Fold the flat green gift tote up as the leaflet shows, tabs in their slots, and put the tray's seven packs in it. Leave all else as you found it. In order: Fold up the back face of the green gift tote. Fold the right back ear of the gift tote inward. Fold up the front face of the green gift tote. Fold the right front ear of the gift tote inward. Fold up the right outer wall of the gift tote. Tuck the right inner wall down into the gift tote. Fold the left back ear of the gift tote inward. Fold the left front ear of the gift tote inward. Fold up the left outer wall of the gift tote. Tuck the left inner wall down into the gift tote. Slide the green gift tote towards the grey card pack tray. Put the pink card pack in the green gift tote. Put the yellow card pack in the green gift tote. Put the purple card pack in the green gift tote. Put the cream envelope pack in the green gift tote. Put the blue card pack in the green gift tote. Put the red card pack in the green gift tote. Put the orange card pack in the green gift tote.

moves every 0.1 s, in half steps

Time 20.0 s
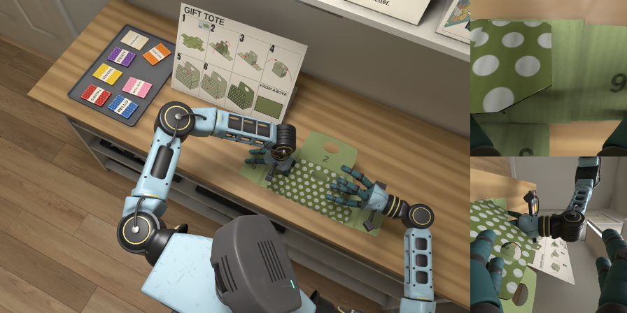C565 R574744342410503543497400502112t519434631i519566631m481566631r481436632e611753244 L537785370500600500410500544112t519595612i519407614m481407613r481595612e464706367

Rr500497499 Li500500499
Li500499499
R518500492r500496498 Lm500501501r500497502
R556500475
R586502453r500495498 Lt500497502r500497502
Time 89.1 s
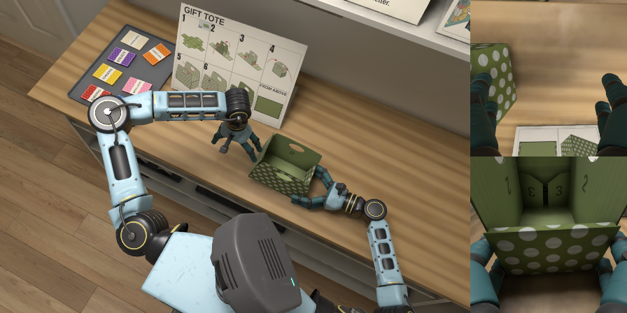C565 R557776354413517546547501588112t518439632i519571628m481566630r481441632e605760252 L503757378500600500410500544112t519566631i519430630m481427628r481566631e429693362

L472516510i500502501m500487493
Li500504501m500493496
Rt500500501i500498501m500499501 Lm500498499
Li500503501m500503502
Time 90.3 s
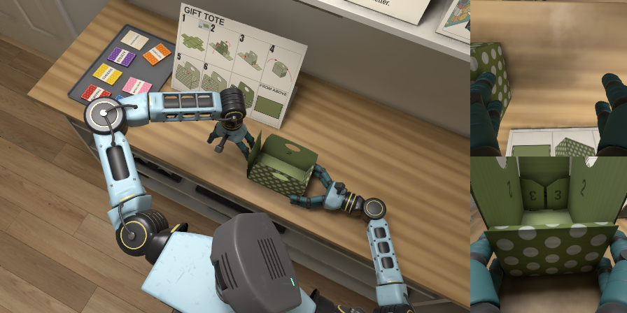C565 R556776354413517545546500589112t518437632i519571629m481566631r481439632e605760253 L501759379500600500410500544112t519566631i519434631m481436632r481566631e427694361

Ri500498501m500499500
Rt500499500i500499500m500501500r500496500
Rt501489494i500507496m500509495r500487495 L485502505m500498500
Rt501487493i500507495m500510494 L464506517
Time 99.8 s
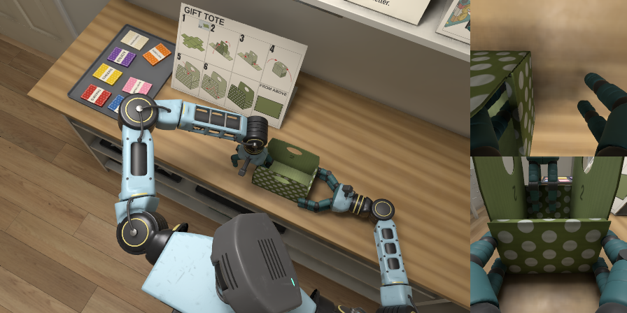C565 R561776352411517542542500591103t519442631i519561631m481560632r481442632e606759252 L516776370500600500409500542078t519547632i519453632m481453632r481543632e443698366

L466492515t500494500i500509500m500509500r500493500
L472492510t500495499i500513500m500513500r500493499
Lt500495500i500515500m500515500r500493499
Lt500492499i500520499m500520499r500489498
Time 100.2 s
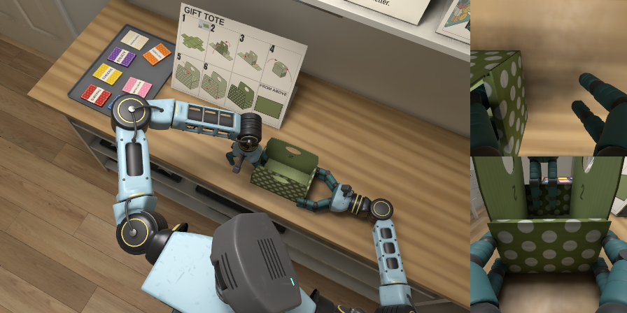C565 R560776352411517542542500591103t519442631i519561631m481560632r481442632e606759253 L513775371500600500409500542071t519540632i519453632m481454632r481536632e439698366

Lt500502499i500504499m500504499r500507499
Li500504499m500504499
Lt500506500i500504499m500504499
L496504502i500508500m500507500r500505500
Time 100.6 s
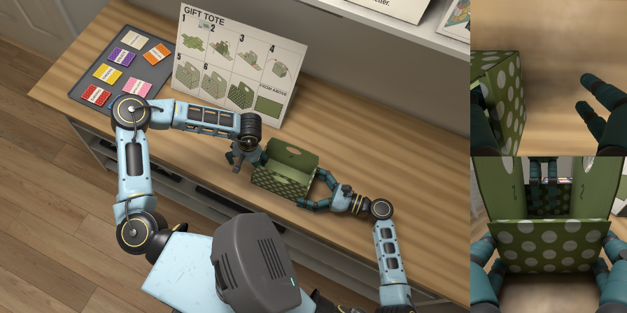C565 R560776352411517541542500591103t519442631i519561631m481560632r481442632e606759253 L512775371500600500409500542076t519543631i519451630m481451630r481542631e439698366

L496512502i500510500m500509500
L496518502i500511500m500510500
L496522499i500512500m500511500
L494520500i500512501m500512501
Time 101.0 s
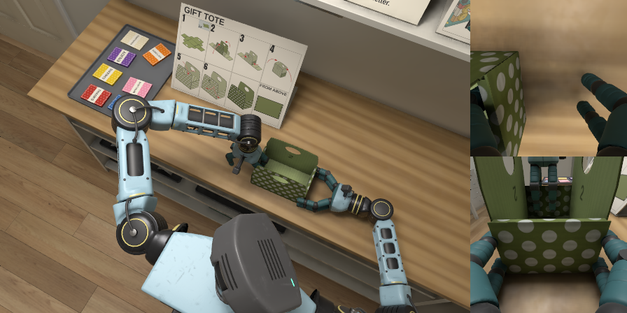C565 R560776352411517542542500591103t519442631i519561631m481560632r481442632e606759253 L513777371501600500409501542075t519543631i519452630m481452630r481543631e439699366

Li500513501m500512501
Li500514501m500513501
Li500514501m500514501
Li500515501
Li500515501m500514501
Li500516501m500515501
L488506505
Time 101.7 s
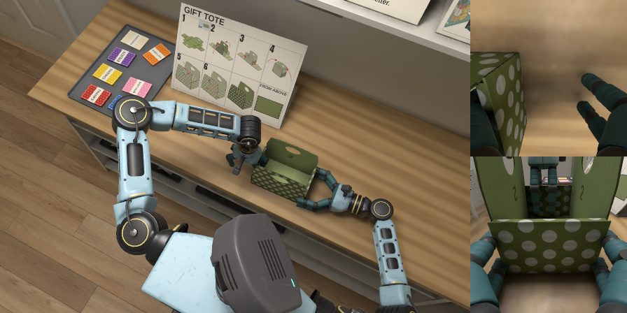C565 R560776352411517542542500591103t519442631i519561631m481560632r481442632e606759253 L513778371501600500409501542073t519543631i519454631m481454631r481543631e440699366

L485510505i500516500m500515500
L485518505i500517500m500516500
L488522505i500518500m500517500
hold
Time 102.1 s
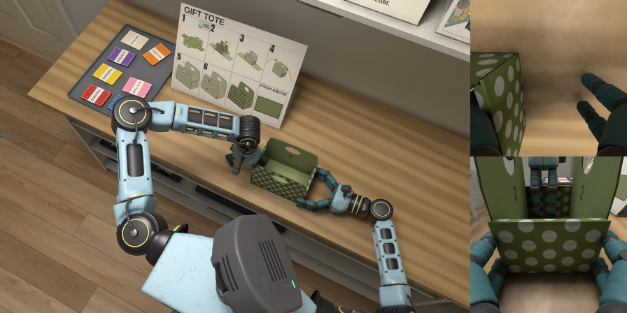C565 R560776352411517542542500591103t519442631i519561631m481560632r481442632e606759253 L513779371502600500410502543073t519543631i519454631m481454631r481543631e439700366

Li500519500m500518500
Li500519500
Lm500518500
Li500520500m500519499
Lt500504500i500516501m500515500r500504500
Rt500530503m500455501r500541500 L498506499i500515501m500514501
L514490493r500504500
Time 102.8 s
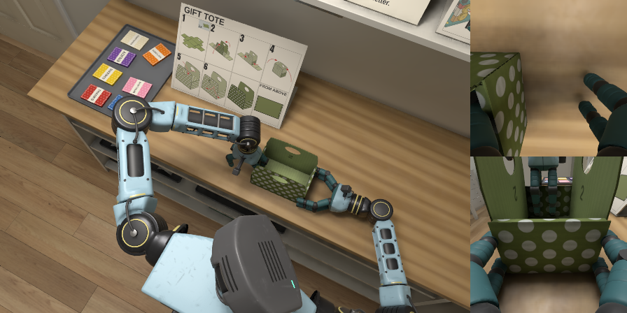C565 R560776352411517542542500591103t519442631i519561631m481560632r481442632e606759253 L513779371502600499409502542074t519547631i519456631m481456631r481546631e439700366

L519460490t500502500i500513501m500512501r500503500
L519428490i500510501m500509501
L509402492i500506500m500504500e501454490
L498390496t500501500i500502500m500501500r500501500
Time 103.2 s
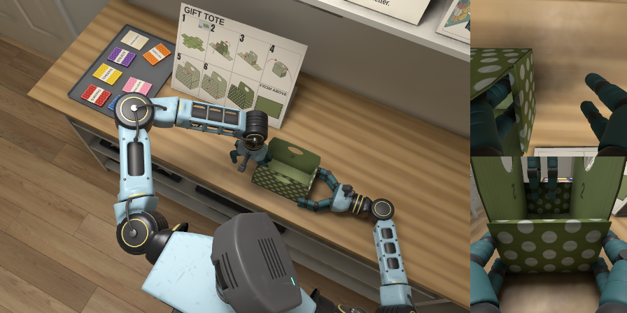C565 R561776352411517542542500591103t519441631i519561631m481560632r481442632e606759253 L516767370500600500409500542069t519548631i519463633m481463632r481548631e442696366

L467388508t500503500i500496500m500495500r500503500
L433390519t500501500r500501500
R501480498 L404392528t500504500i500488499m500488499r500505500
R498458499e517484499 L393398531i500487499m500488499
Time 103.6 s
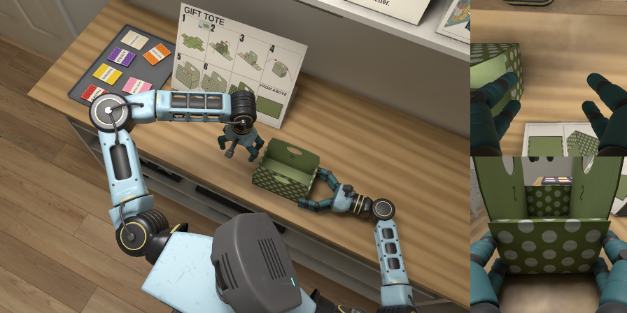C565 R561775352411517541542500591103t519442631i519561631m481560632r481442632e606759252 L505749373501600500409500542078t519551631i519456632m481455632r481550631e431690362

R498454499 L416424523t500503500m500489499
L453456512
Li500497499
L497496500
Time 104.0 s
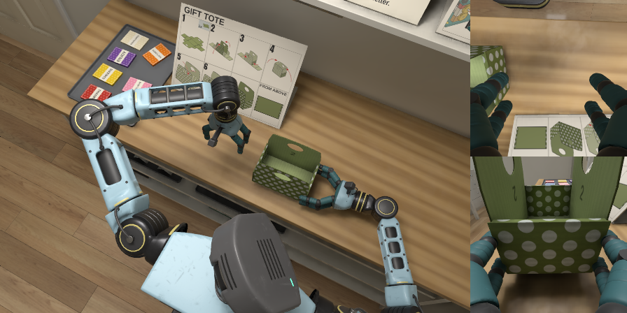C565 R561770352411518541542500591103t519442631i519561631m481560632r481442632e609756252 L497741376500600500409500542088t519553631i519448631m481447631r481553631e422690358

hold
hold
hold
hold
B500503499
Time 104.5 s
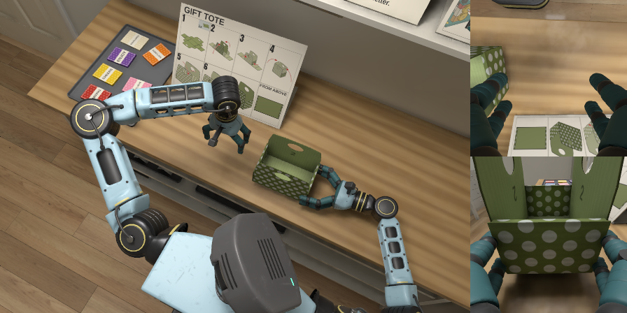C565 R561770352411517541542500591103t519442631i519561631m481560632r481442632e609756252 L497741376500600500409500542089t519553631i519447631m481447631r481553631e423690358

B500511497
B499520493
B499529490
B499538488
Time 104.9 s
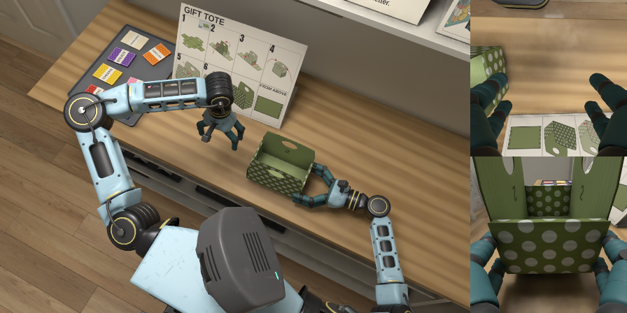C565 R555770354412517543544500590103t519442631i519561631m481560632r481442632e602756253 L491741379500600500410500544089t519553631i519447631m481447631r481553631e417690362

B499546486
B498552483
B498558481
B498563480
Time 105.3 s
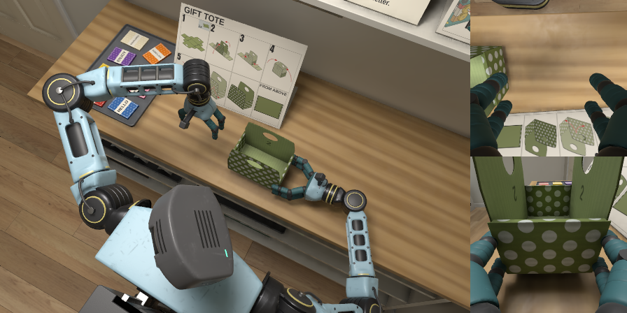C565 R539770360414517548549500587103t519442631i519561631m481560632r481442632e582756257 L477741389500600500413500549089t519553631i519447631m481447631r481553631e403690375

B499568479
B499570478
B499572477
B498572477
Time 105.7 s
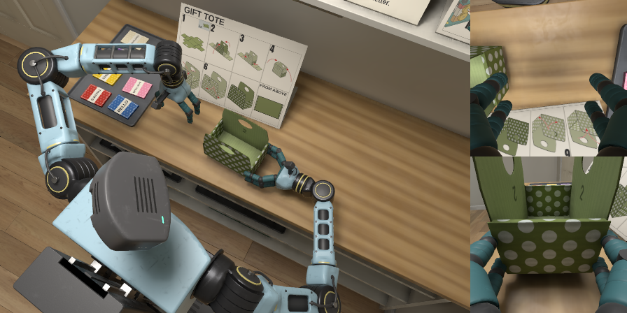C565 R519770371417517553554500584103t519442631i519561631m481560632r481442632e556757265 L459742404500600500416500554089t519553631i519447631m481447631r481553631e385690394

B498572477
B499569477
B499566479
B499561480
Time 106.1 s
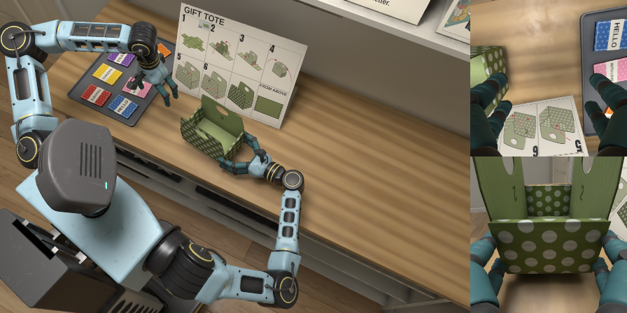C565 R500770382421518559560500580103t519442631i519561631m481560632r481442632e530756274 L442742418500600500420500560089t519553631i519447631m481447631r481553631e368690413

B498556482
B499550484
B499542487
B499534489
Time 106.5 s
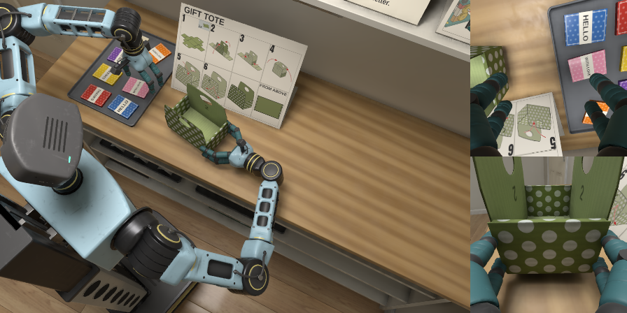C565 R488770390424518562563500578103t519442631i519561631m481560632r481442632e511756281 L431742429500600500422500563089t519553631i519447631m481447631r481553631e356690429

B499525492
B499517495
Rt500531502i500455501m500456500r500540500
hold
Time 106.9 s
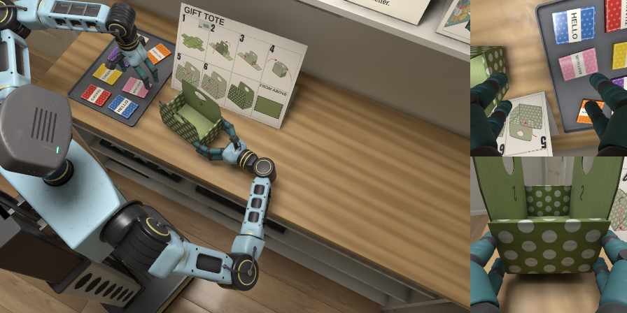C565 R484770393424518563564500577103t519442631i519561631m481560632r481442632e504756284 L428742432500600500423500564089t519553631i519447631m481447631r481553631e352689434

hold
hold
hold
hold
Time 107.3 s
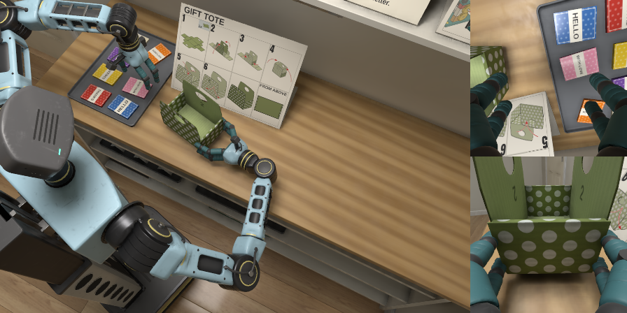C565 R484770392424517563564500577103t519442631i519561631m481560632r481442632e505756284 L428742432500600500423500564089t519553631i519447631m481447631r481553631e352690434

R501504511500474500500 L450482493500492500500t500505500i500495500m500496500r500505500
R503510521500454500500 L404466488500484500500t500506500i500494500m500494500r500506500
R503514524501454498500 L367454485500476500500t500508500i500492500m500492500r500508500
R498518517 L356452486500474500500
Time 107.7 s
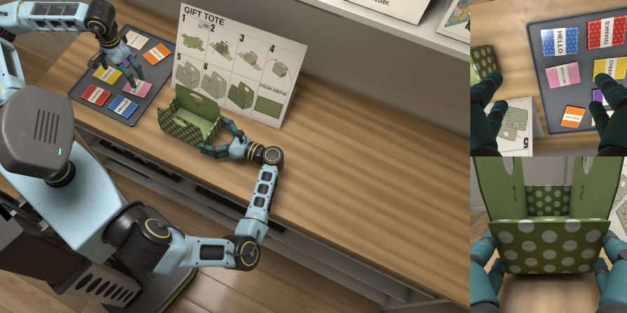C565 R485772395413517546546500589103t519442631i519561631m481560632r481442632e505756297 L413736431501600500418500557103t519560631i519441631m481441631r481559631e340692431

R496524507 L354450484499474502500t500508500i500492500m500492500r500508500
R497528500500498500500 L364452482499476502500
R500522497 L404466485497482503500t500504500
L448482492
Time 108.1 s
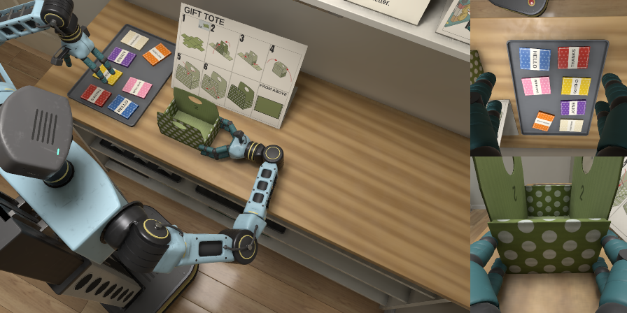C565 R484776395412517544544500590103t519442631i519561631m481560632r481442632e504757301 L393729428502600500411502545112t519566631i519434631m481434631r481566631e322702423

hold
hold
L500500497500500503500
hold
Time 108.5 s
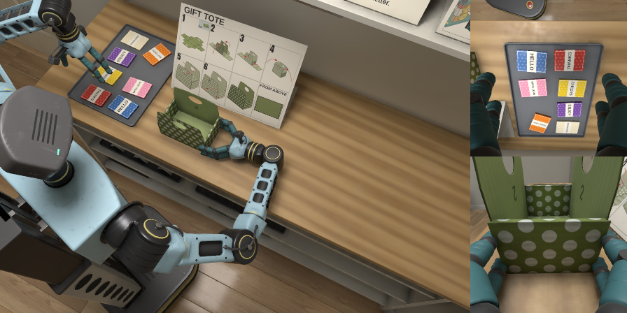C565 R485776395412517544545500590103t519442631i519561631m481560632r481442632e504757301 L392729428500600500411500545112t519566631i519434631m481434631r481566631e321703423

L512518508t500497501i500504502m500504502r500496502
L533552523500496500500t500492503i500512504m500512504r500488504
L552584540500494500500t500497501i500505502m500505502r500495502
L563604550500492500500t500489503i500518504m500517504r500483504
